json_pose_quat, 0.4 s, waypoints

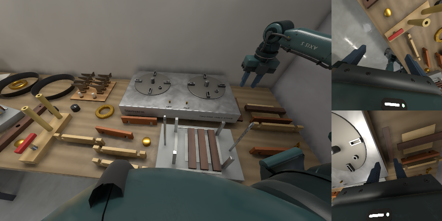R 441 -522 967, 0 0 -100, -47 -88 0, 37. L 450 430 1038, 0 0 -100, 32 -95 0, 110. Base. Head -18 48. Camera 104 -25 1316, 64 -21 -74, -31 -95 0
{"right": {"position": [0.441, -0.522, 0.967], "rotation": [0.001, -0.971, 0.240, 0.002], "gripper": 0.037}, "left": {"position": [0.450, 0.430, 1.038], "rotation": [0.001, -0.987, -0.163, -0.002], "gripper": 0.110}, "base": [0.000, 0.000, 0.000], "head": [-0.314, 0.837]}

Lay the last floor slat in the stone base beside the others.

{"right": {"position": [0.441, -0.521, 0.967]}, "left": {"position": [0.451, 0.430, 1.037]}, "base": [-0.002, -0.008, 0.011]}
